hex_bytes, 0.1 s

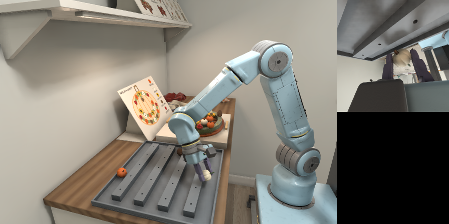R 97 440 582, 30 89 -34, 72 2 69, 35. Base. Camera 1363, -1 34 94, 100 4 0

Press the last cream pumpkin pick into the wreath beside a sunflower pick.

8187EB7E788B8E1929FFE800800800
